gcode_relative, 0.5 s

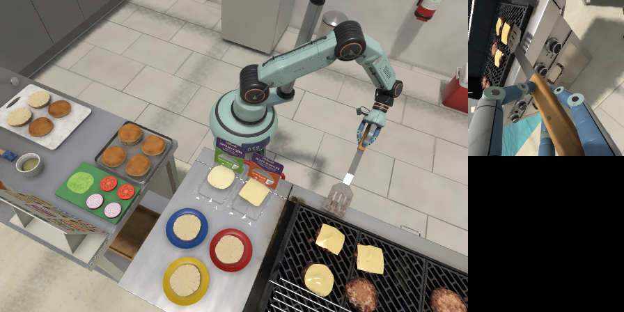R 315 390 97, 52 -55 -65, -45 48 -76, 13, tips 0 -28 145, 4 7 146, -5 6 146. Base. Camera 790 -442 1121, -49 24 -84, 35 93 5

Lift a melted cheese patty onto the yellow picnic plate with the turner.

G91 G1 X0.0 Y0.0 Z0.0 A0.0 B0.0 C0.0 S44.4
